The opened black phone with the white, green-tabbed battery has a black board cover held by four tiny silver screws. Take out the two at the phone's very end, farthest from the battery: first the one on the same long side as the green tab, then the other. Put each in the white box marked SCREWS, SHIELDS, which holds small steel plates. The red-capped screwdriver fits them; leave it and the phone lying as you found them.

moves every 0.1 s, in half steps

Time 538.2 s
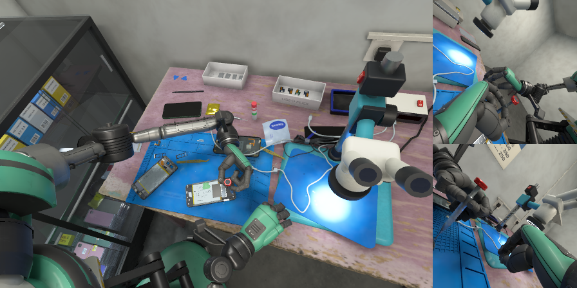C557 R517660292549579537555439556000t513540623i521548625m504550625r488551622l472553609e479638174 L486650304455513412411498545000t518462605i519446607m507455563r490457556l478459551e412620331

hold
hold
hold
L500502500
L500506500
L499506498
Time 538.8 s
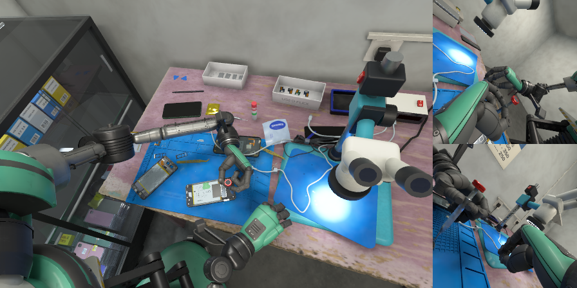C557 R517660292549579537555439556000t513540623i521548625m504550625r488551622l472553609e479638174 L486651304455513412411498545000t518462605i519446607m507455563r490457556l478459551e413621331

L497506500
Ri500503500
L499502498
hold
L500500500
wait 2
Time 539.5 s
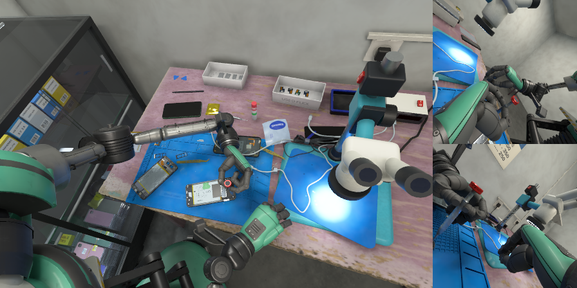C557 R517660292549579537555439556000t513540623i521548625m504550625r488551622l472553609e479638174 L486652304455513412411498545000t518462605i519446607m507455563r490457556l478459551e413621331

hold
hold
L499500498
hold
L500502500
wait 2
L500502500
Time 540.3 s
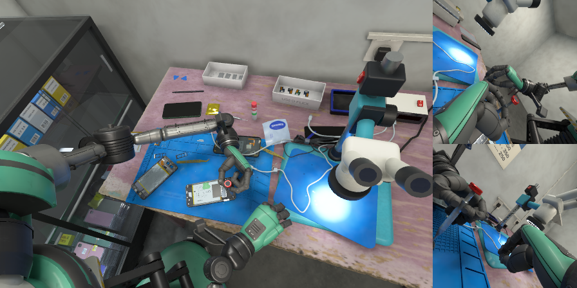C557 R517660292549579537555439556000t513540623i521548625m504550625r488551622l472553609e479638174 L486652303455513412411498545000t518462605i519446607m507455563r490457556l478459551e413621330

L500504500
L500506500
L501508502498500501500
Lt502485492i503515489
hold
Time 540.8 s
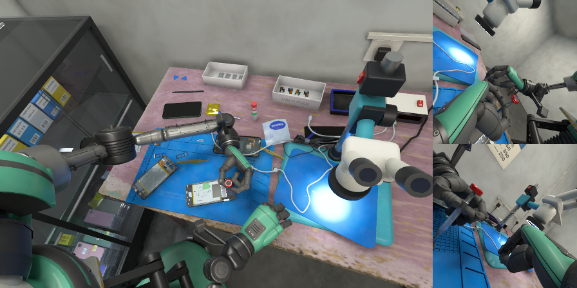C557 R517659292549579537555439556000t513540623i521548625m504550625r488551622l472553609e479638174 L486652304455512411411499545000t519462605i519446607m507455563r490457556l478459551e414621330

hold
L497506500501492502500
L497506500501484502500
L497506502498478501500e455500509
L497506502498472501500
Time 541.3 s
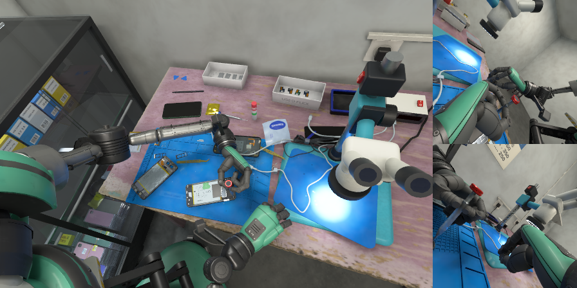C557 R517659292549579537555439556000t513540623i521548625m504550625r488551622l472553609e479638174 L487653304464512408407499536000t519462605i520446607m507455563r490457556l478459551e408621331

L498506501500470500500
L498506501500470500500
L498506501498470501500
L498506501498470501500
L498506501500468500500
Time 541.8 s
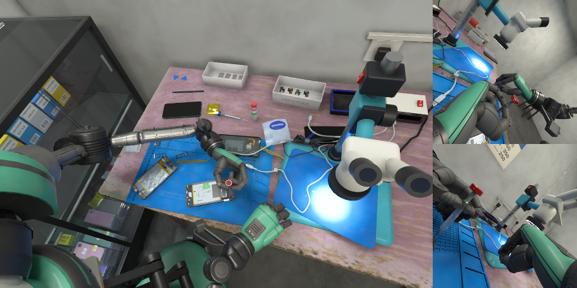C557 R517659292549579537555439556000t513540623i521548625m504550625r488551622l472553609e479638174 L487653304487512402401499512000t519462605i520446607m507455563r490457556l478459551e393622332

L497506500500468500500
L496506501498470501500
L497506500498470501500
L498506501500470500500
L498506501500468500500e452508473
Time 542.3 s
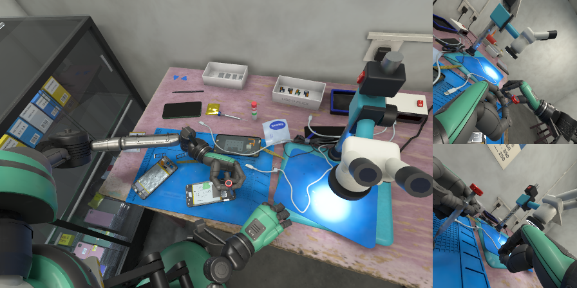C557 R517659292549579537555439556000t513540623i521548625m504550625r488551622l472553609e479638174 L488653304518512402402499482000t519462605i520446607m507455563r490457556l478459551e379621329

L498506501498468501500
L497506500498470501500
L499506498500470500500e461514462
L500504500499468498500
L498504501499468498500
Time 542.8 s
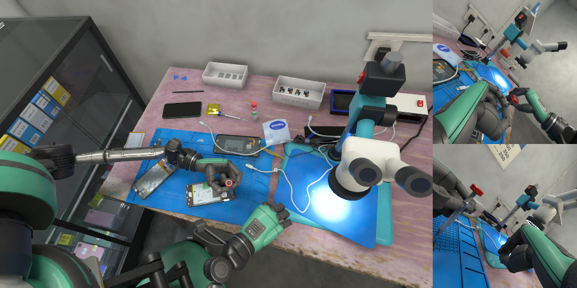C557 R517659292549579537555439556000t513540623i521548625m504550625r488551622l472553609e479638174 L489653304545512411411499455000t519462605i520446607m507455563r490457556l478459551e368624321

L497504500500470500500
L497504500500470500500
L498504501498470501500
L500504500497470500500
L499504498499470498500
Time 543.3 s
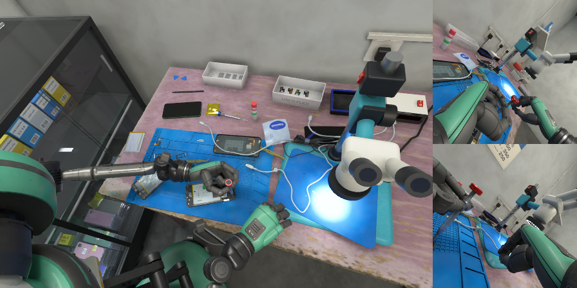C557 R517659292549579537555439556000t513540623i521548625m504550625r488551622l472553609e479638174 L489653305565512425425498434000t519462605i520446607m507455563r490457556l478459551e360627309

L497504500500468500500
L498504501500468500500
L498504501500470500500
L498504501500470500500
L498504501500468500500
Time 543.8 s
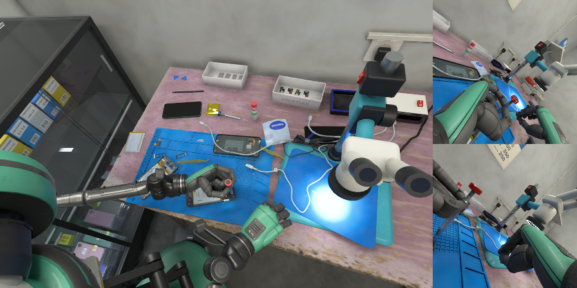C557 R517659292549579537555439556000t513540623i521548625m504550625r488551622l472553609e479638174 L490653305585512448448499415000t519462605i520446607m507455563r490457556l478459551e357631291

L498506501500468500500
L500506500500470500500
L500506500500470500500
L498506501498474501500
L498506501498480501500
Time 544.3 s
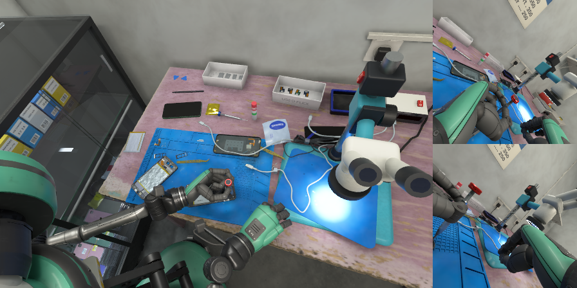C557 R517659292549579537555439556000t513540623i521548625m504550625r488551622l472553609e479638174 L490653306595512472472498404000t519462605i520446607m507455563r490457556l478459551e362634265

L498506501500488500500
hold
hold
Ri500502500
hold
L500502503
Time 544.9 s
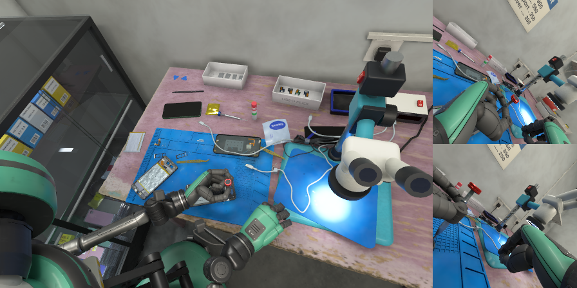C557 R517659292549579537555439556000t513540623i521548625m504550625r488551622l472553609e479638174 L490653306597512477477499403000t519462605i520446607m507455563r490457556l478459551e364634258

L500498503
L500494500
L500492500
L500490500500508500500
Ri501502500 L500488500500518500500
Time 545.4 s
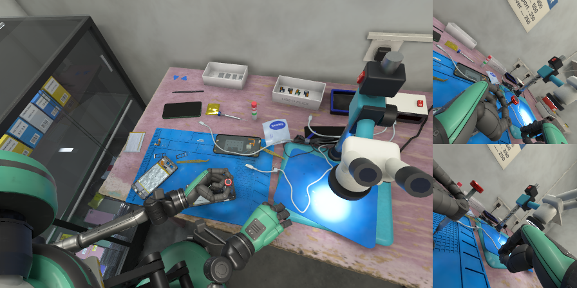C557 R517659292549579537555439556000t513540623i521548625m504550625r488551622l472553609e479638174 L490652306596512475475498403000t518462605i520446607m507455563r490457556l478459551e362634263

L500490500500528500500
L501492502500534500500
L501494502500536500500
L500498500500538500500
L500500500500538500500
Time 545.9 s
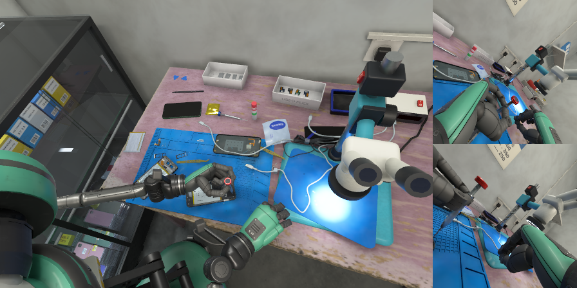C557 R517659292549579537555439556000t513540623i522548625m504550625r488551622l472553609e479638174 L490650305584512447447498415000t518462605i520446607m507455563r490457556l478459551e356630295

L501498502500536500500
L501500502501536502500
L500500500501536502500
L500500500501536502500e526478565
L500500500500538500500
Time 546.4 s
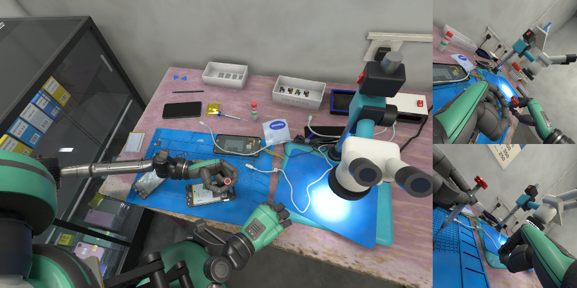C557 R517660292549579537555439556000t513540623i522548625m504550625r488551622l472553609e479638174 L489650305561512422421498438000t518462605i520446607m507455563r490457556l478459551e361624315

L500500503500538500500
L501500502501536502500
L500500500501536502500
L500498500500536500500
L501498502500536500500
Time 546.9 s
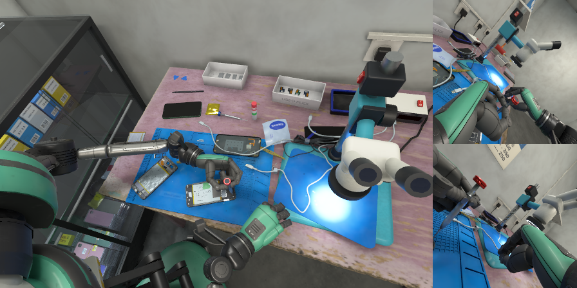C557 R517659292549579537555439556000t513540623i522548625m504550625r488551622l472553609e479638174 L488650304531511406405498469000t518462605i520446607m507455563r490457556l478459551e372622325

L503500500501536502500
L502500499501538502500e557496526
L500500500501538502500
L501498502500536500500
L502498499500536500500
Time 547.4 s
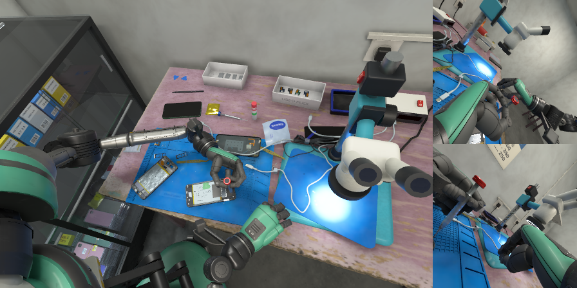C557 R517659292549579537555439556000t513540623i522548625m504550625r488551622l472553609e479638174 L487649304496511401400498503000t518462605i520446607m507455563r490457556l478459551e388622331

Ri500502500 L500498497503536500500
L502498499503536500500
L502500499500536500500
L502500499500536500500
L502500499501530502500
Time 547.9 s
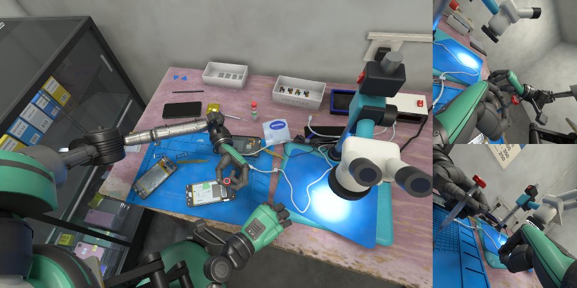C557 R517659292549579537555439556000t513540623i521548625m504550625r488551622l472553609e479638174 L486649304463512408407498537000t518462605i520446607m507455563r490457556l478459551e407622331

L500502500501520502500
L499506498500510500500
L499508498
L500506500
L500504500
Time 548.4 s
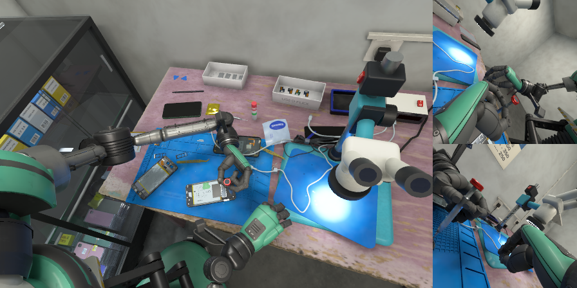C557 R517659292549579537555439556000t513540623i521548625m504550625r488551622l472553609e479638174 L486651304455511412411498546000t518462605i520446607m507455563r490457556l478459551e413622330

hold
hold
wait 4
L502500499
Ri500503500 L502502499
L502504499
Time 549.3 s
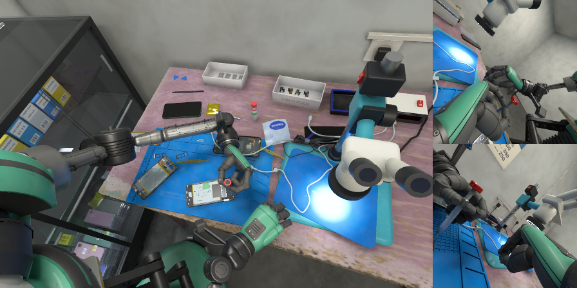C557 R517660292549579537555439556000t513540623i521548625m504550625r488551622l472553609e479638174 L486652304455512412411498545000t518462605i520446607m507455563r490457556l478459551e413622329

hold
L500502500
L500504500
L500504500
L500504500
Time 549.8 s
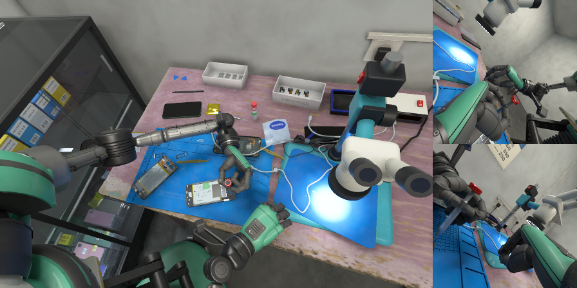C557 R517659292549579537555439556000t513540623i521548625m504550625r488551622l472553609e479638174 L486652304455512412411498545000t518462605i520446607m507455563r490457556l478459551e414622329

L500506500
hold
hold
L499506498500492500500
L500506500500484500500
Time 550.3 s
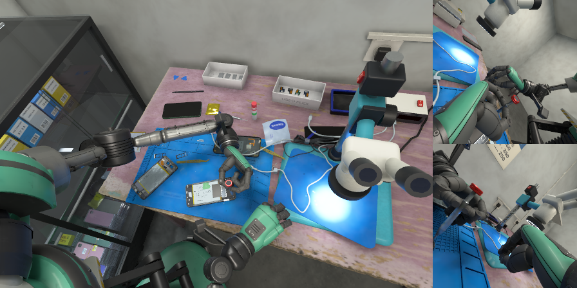C557 R517660292549579537555439556000t513540623i521548625m504550625r488551622l472553609e479638174 L486653304458512410409499542000t519462605i520446607m507455563r490457556l478459551e413622329

L498506501501478502500
L497504502501472502500
L496504501498470501500e437502505
L498506501498470501500
L498506501500470500500
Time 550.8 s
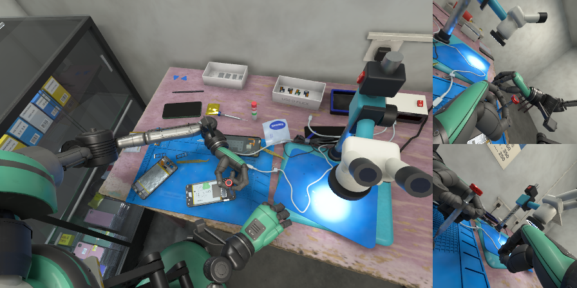C557 R517659292549579537555439556000t513540623i521548625m504550625r488551622l472553609e479638174 L487653304482512402402498518000t519462605i520446607m507455563r490457556l478459551e399623330

L497506500500468500500
L497504500498468501500
L498506501498470501500
L498506501500470500500
L497506500500468500500
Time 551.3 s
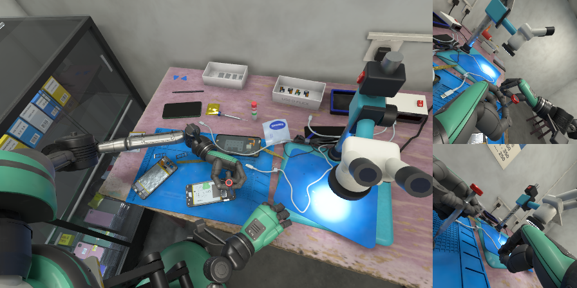C557 R517659292549579537555439556000t513540623i521548625m504550625r488551622l472553609e479638174 L488653304510512401401499490000t519462605i520446607m507455563r490457556l478459551e384623328

L497506500498468501500e450496488
L497504500498470501500
L497506500500470500500
L500506500499470498500
L499504498499470498500
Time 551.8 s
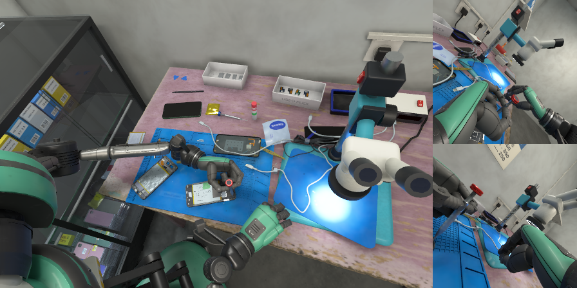C557 R517659292549579537555439556000t513540623i521548625m504550625r488551622l472553609e479638174 L489653304537512408407499463000t519462605i520446607m507455563r490457556l478459551e372623324

L497504500498470501500
L497504500498468501500
L497504500500468500500
L499504498500470500500
L500504500499470498500
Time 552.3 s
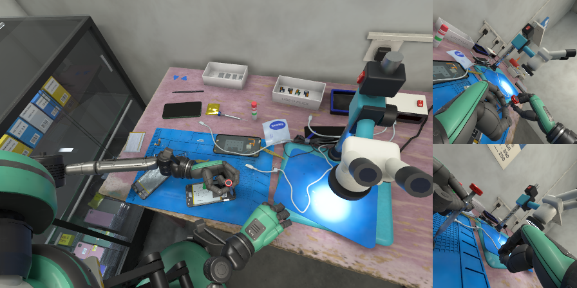C557 R517659292549579537555439556000t513540623i521548625m504550625r488551622l472553609e479638174 L489653304561512422421498439000t519462605i520446607m507455563r490457556l478459551e363625315

L498504501499470498500
L497504500500470500500
L499504498500470500500
L500504500498468501500
L498504501498468501500
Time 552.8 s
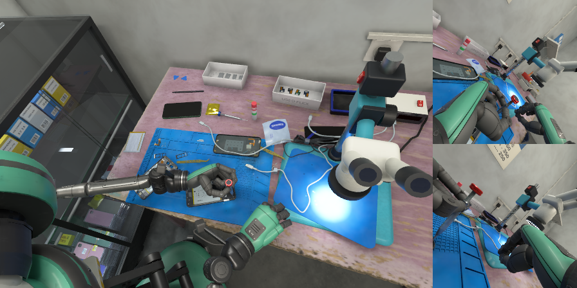C557 R517659292549579537555439556000t513540623i521548625m504550625r488551622l472553609e479638174 L490653305580512442441498419000t519462605i520446607m507455563r490457556l478459551e358629300

L498504501499470498500
L498504501499470498500
L498506501500468500500
L497506500500468500500
L499506498500470500500
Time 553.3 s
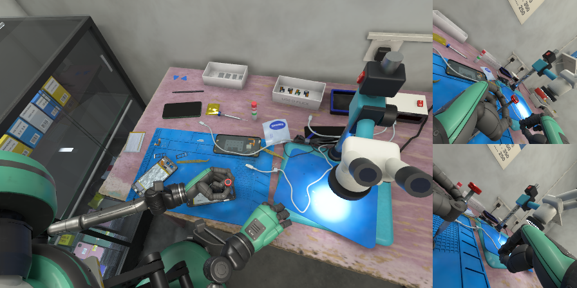C557 R517659292549579537555439556000t513540623i521548625m504550625r488551622l472553609e479638174 L490653306593511466466499406000t519462605i520446607m507455563r490457556l478459551e359634275

L500506500500474500500
L500506503498480501500
L500506503498488501500
L498506501
hold
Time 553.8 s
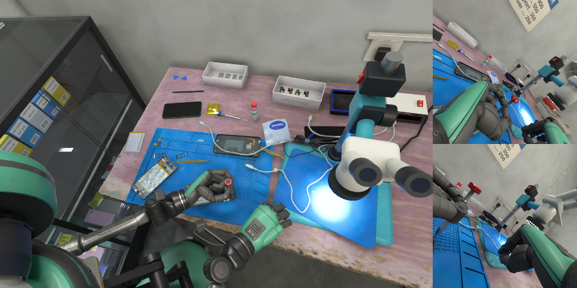C557 R517659292549579537555439556000t513540623i521548625m504550625r488551622l472553609e479638174 L490653306597511477477498403000t519462605i520446607m507455563r490457556l478459551e364634258

hold
hold
Ri501502500
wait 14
Ri500502500 L500502500
L500498500
L500494500
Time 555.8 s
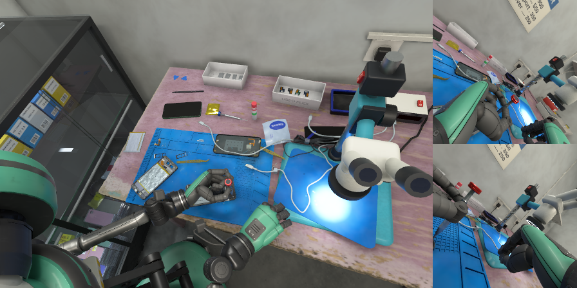C557 R517659292549579537555439556000t513540623i521548625m504550625r488551622l472553609e479638174 L490653306597512478478498403000t519462605i520446607m507455563r490457556l478459551e364634259

L498492501500502500500
L498490501500508500500
L500488500500518500500
L501488502502528499500
L501492502500534500500
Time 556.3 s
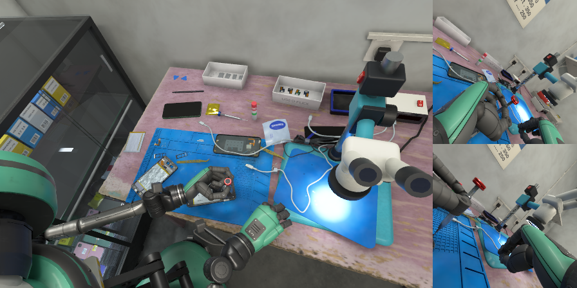C557 R517659292549579537555439556000t513540623i521548625m504550625r488551622l472553609e479638174 L490651306593512465465498406000t518462605i520446607m507455563r490457556l478459551e358633276

L500496500500536500500
L500498500500536500500
L501498502501536502500
L500500500501538502500
L500500500500538500500
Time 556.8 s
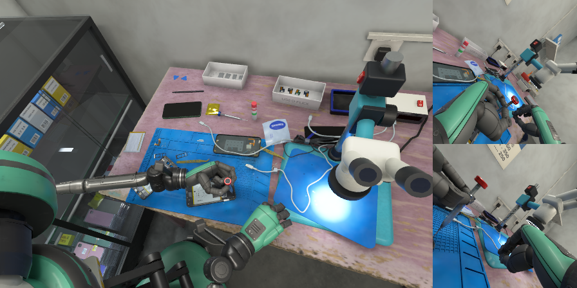C557 R517659292549579537555439556000t513540623i521548625m504550625r488551622l472553609e479638174 L489650305576512436436498423000t518462605i520446607m507455563r490457556l478459551e357627304

L501500502500536500500e522476570
L501500502501536502500
L500500500501536502500
L500500500500536500500
L501500502500538500500
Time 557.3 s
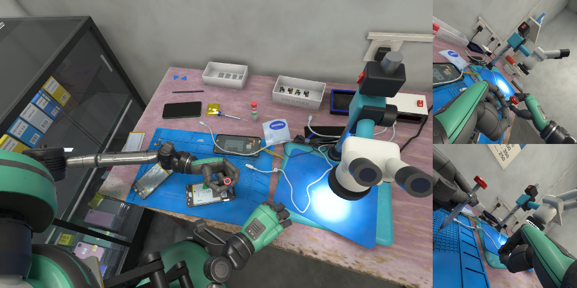C557 R517659292549579537555439556000t513540623i521548625m504550625r488551622l472553609e479638174 L489650304550511414414498450000t518462605i520446607m507455563r490457556l478459551e365622320

L501500502501538502500
L500500500501536502500
Ri500503500 L500498500501536502500
L500498500501536502500
L503500500500536500500
